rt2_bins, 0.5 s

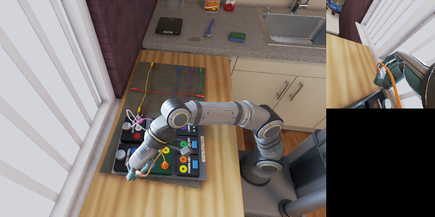R 537 207 1071, 9 20 -98, 74 64 20, 2, tips 13 28 91, 17 48 92, 6 37 53. Base. Camera 440 381 1623, 9 -61 -79, -99 -14 -1

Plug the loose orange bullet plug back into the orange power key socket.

0 78 77 130 179 172 102 255 128 128 128 128 128 128 128 128 128 128 128 128
